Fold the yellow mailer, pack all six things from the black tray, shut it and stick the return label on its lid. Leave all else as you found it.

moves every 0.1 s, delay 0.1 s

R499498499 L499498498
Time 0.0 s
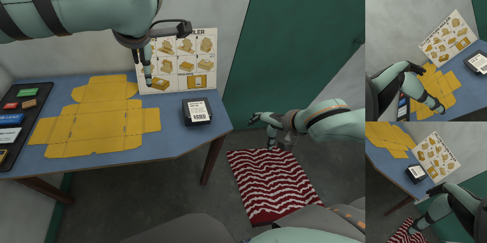C551 R564609322500600500465500594081t513490603i518589604m503590605e631539263 L479562336501600499535499406081t513510603i518411604m503410605e420520280 E480548

B500504497
B500515491
B501529482
R494496496 L493498496 B502541474
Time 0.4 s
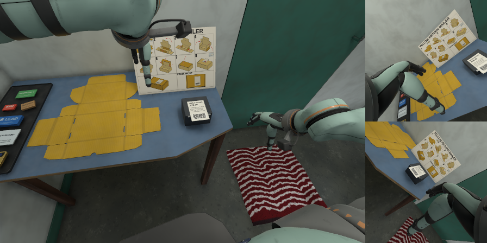C551 R562609322499600499465500594081t513490603i518589604m503590605e627539262 L478562335500600499535499406081t513510603i518411604m503410605e416520278 E480548

B502550469
B502556466
B503558464
B503555465
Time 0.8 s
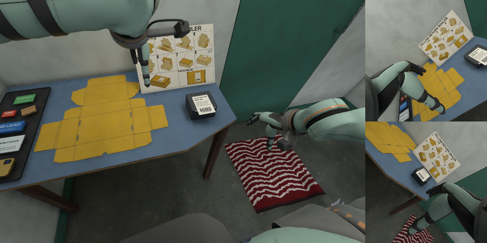C551 R564608322501600500465500594081t513490603i518589604m503590605e631539264 L479562336501600500535499406081t513510603i518411604m503410605e420520280 E480548

B502549470
B502539476
B501527483
B500513492
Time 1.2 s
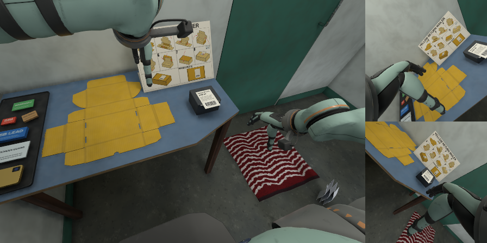C551 R564608323501600500465500594081t513490603i518589604m503590605e633539263 L480562336501600499535499406081t513510603i518411604m503410605e422520281 E480548

hold
hold
hold
hold
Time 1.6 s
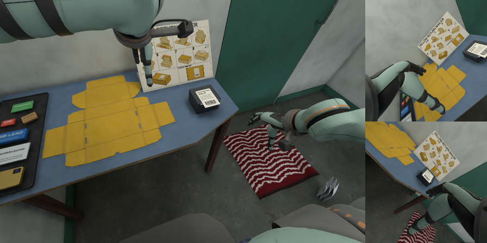C551 R563609322500600500465500594081t513490603i518589604m503590605e630539262 L479562336500600499535499406081t513510603i518411604m503410605e419520280 E480548

hold
hold
hold
hold
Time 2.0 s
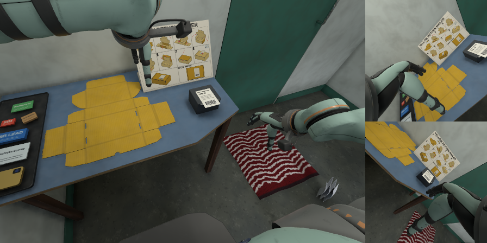C551 R564609322500600500465500594081t513490603i518589604m503590605e631539263 L479562336501600499535499406081t513510603i518411604m503410605e421520280 E480548

hold
R500502499 L500502499
R499507499e497500505 L498508499e500499499
R498514499e495501507 L497516499e501500498
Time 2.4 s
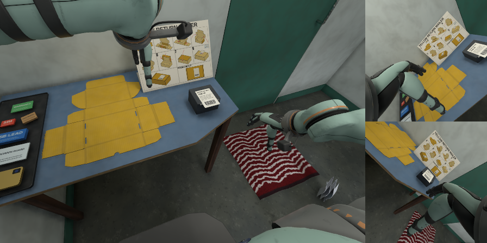C551 R564610322500600500465500594081t513490603i518589604m503590605e630538264 L479563336501600499535499406081t513510603i518411604m503410605e420519279 E480548

R498524500498500499500e495510510 L497522499e501507500
R498530501497500499500e495518512 L498523500499500500500e501512502
R499529502498500499500e497522510 L500522500e501513503
R500523501498500499500e498520506 L500517499e500512503
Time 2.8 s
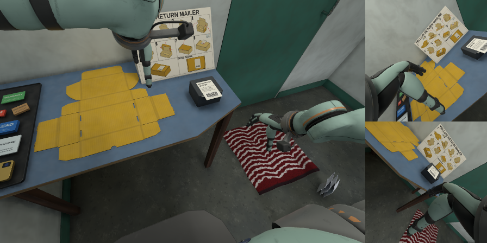C553 R565612318502600496465504594081t513490603i518589604m503590605e630534264 L481564332501600498535498406081t513510603i518411604m503410605e422513276 E480548

R499522499498500499500e497519506 L500515498e500512502
R498526498498500499500e497521509 L499518497e500514503
R498526500498500499500e497521509 L498519498e499515504
R499526501497500499500e497521509 L499518499e500514504
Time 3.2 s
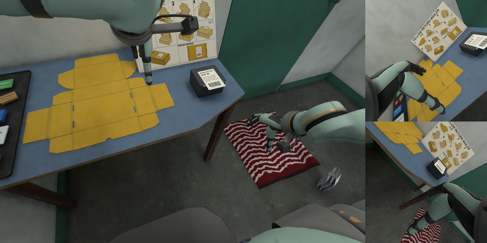C555 R567613314503600493465508593081t513490603i518589604m503590605e630532262 L483562327501600499535498406081t513510603i518411604m503410605e423508273 E480548

R499526501497500499500e497521510 L500518499e501513503
R499526500497500499500e496520510 L500517498e501512503
R499527500497500499500e496522509 L500516497e501511502
R499522500498500499500e498524504 L500512497e501510501
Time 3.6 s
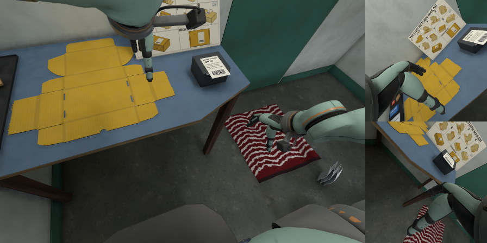C558 R569615308504599488466513593081t513490603i518589604m503590605e631531260 L485559321501600498534498406081t513510603i518411604m503410605e425502268 E480548

R500513499e499518500 L500505498501500500500e502504499
Re500507501 L500499497e504498496
R500499498500500500500
hold
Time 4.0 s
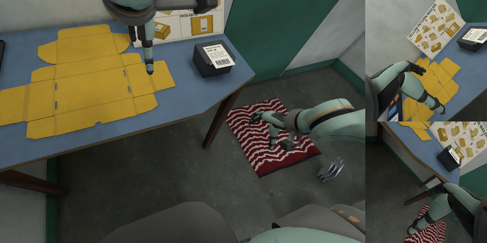C559 R570613306505599487466514593081t513490603i518589604m503590605e632530256 L487555318501600500534499406081t513510603i518411604m503410605e427497264 E480548

R499499499
hold
E504497
E523486
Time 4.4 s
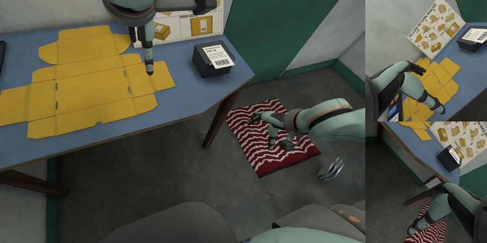C559 R570613306505599487466514593081t513490603i518589604m503590605e632530256 L487555318501600499534499406081t513510603i518411604m503410605e427497264 E480547

E550469
E571456
E573455
E553468
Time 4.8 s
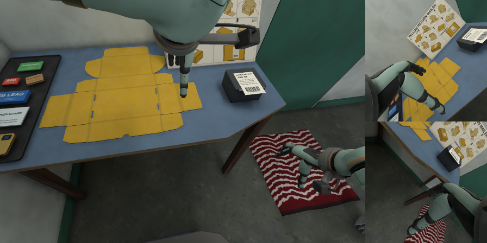C551 R587616284501599486490514598081t513490603i518589604m503590605e635533222 L509558317500600499510499401081t513510603i518411604m503410605e439500279 E494538

hold
hold
hold
hold
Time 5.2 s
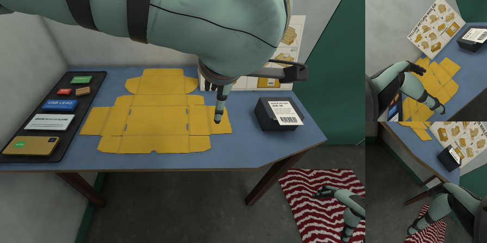C548 R593618275500599486499514599081t513490603i518589604m503590605e634534208 L518560315500600499500499400081t513510603i518411604m503410605e444501284 E500535

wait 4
R499498500
R499497503500501500500e501504503
R498496505e502507503
R497495507501501500500e502509504
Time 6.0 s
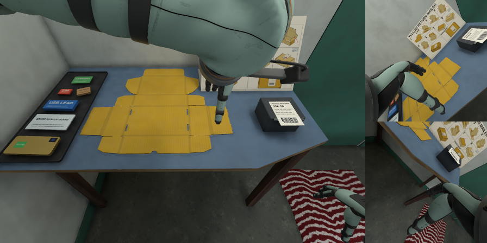C548 R592617276500599486500514599081t513490603i518589604m503590605e635536208 L518559315500600499500499400081t513510603i518411604m503410605e444501284 E500535

R497495508502502500500e502509505
R496494509e502511506
R495492511501502501500e502512508
R493491513501502501500e503514510
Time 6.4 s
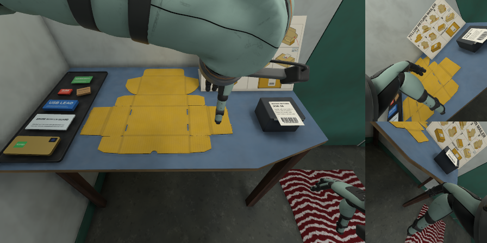C548 R591615281499599487503513599081t513490603i518589604m503590605e636541210 L518559315500600499500499400081t513510603i518411604m503410605e444501284 E500535

R492490514e502514514
R491489515501500500500e502515515
R489487516e503515516
R487485516501499501500e501514519
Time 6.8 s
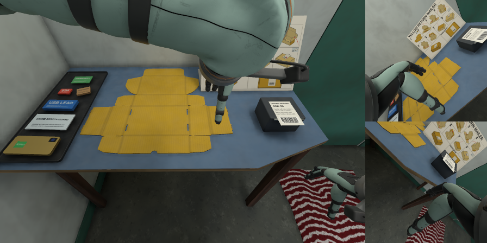C548 R587611288498599488504512599081t513490603i518589604m503590605e636547217 L518559315500600499500499400081t513510603i518411604m503410605e444501284 E500535

R486484516501498500500e501511522
R485483515501497499500e500509525
R484481514501497499500e499508525 Le501501501
R484479514501496499500e497507525
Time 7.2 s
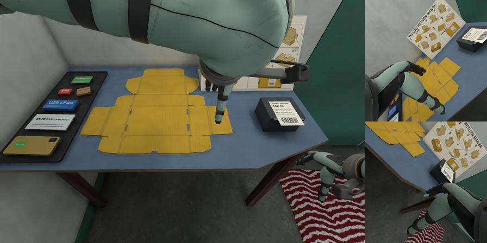C548 R581604295500599489500511599081t513490603i518589604m503590605e636551227 L518559315500600499500499400081t513510603i518411604m503410605e444501284 E500535

R485477513501495498500e496504526
R485477511501495497500e495500526
R486477510501495496500e495496525
R487476509501495495500e495497525
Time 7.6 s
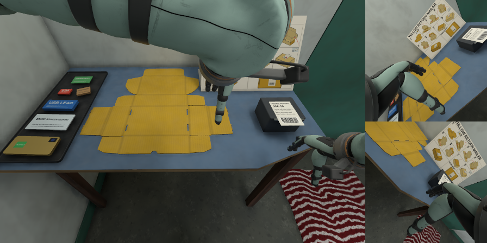C547 R575595301506599490493510599081t513490603i518589604m503590605e634551238 L518560315500600499500499400081t513510603i518411604m503410605e444501284 E500535

R488477507501495495500e495497523
R489477506501495495500e494491520
R491479505502496495500e495490516
R493481503502496496500e495493513
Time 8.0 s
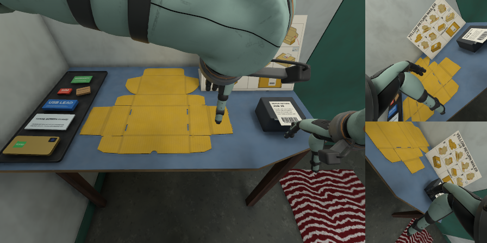C548 R571586304514599492487509599081t513490603i518589604m503590605e632546247 L518560315500600499500499400081t513510603i518411604m503410605e444501284 E500535

R494484501501497496500e497495511
R495486501501498497500e495494510
R496489501501498498500e497495506
R497493500e497498505
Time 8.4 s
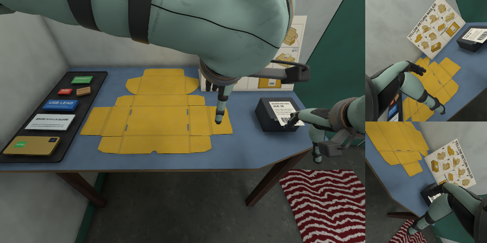C548 R569580305519598495484509598081t513490603i518589604m503590605e630543250 L518560315500600499500499400081t513510603i518411604m503410605e444501284 E500535

R498496499500500499500
hold
hold
R499498499
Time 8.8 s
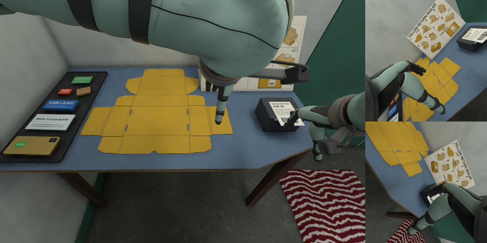C548 R569579305520598495484509598081t513490603i518589604m503590605e630543251 L518560315500600499500499400081t513510603i518411604m503410605e444501284 E500535

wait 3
R498497498
hold
hold
R489504517 L481506509500501501500
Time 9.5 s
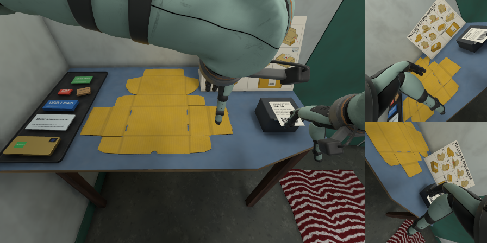C548 R569579305520598494484509598081t513490603i518589604m503590605e630543251 L518560315500600499500499400081t513510603i518411604m503410605e444501284 E500535

R479509536 L464513519499501502500
R474512543500499500500 L457516524499502502500
R475512543 L458516524499502502500
R476512540 L460515521499502502500
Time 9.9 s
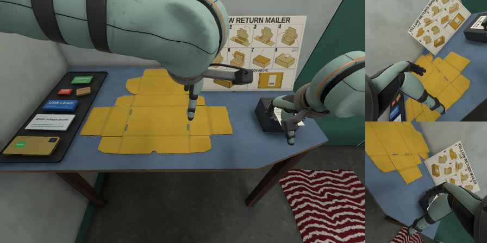C548 R559584322520598494483510598081t513490603i518589604m503590605e620554269 L502567324497600498498498400081t513510603i518411604m503410605e430508286 E500535

R477511539 L460514520500502503500
R477511540 L460515521500502503500
R476512541 L459515522499501503500
R476512542e463520524 L459515523499501503500
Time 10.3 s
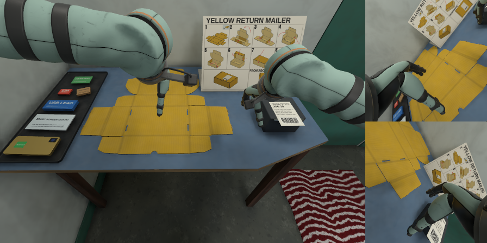C548 R549590341520598494483510598081t513490603i518589604m503590605e606561282 L483574334493600497495496400081t513510603i518411604m503410605e415516287 E500535

R476512541 L459516522500502502500
R477512541 L460516522500502502500
R477513540 L460515522499502503500
R478515538 L461515521499502503500
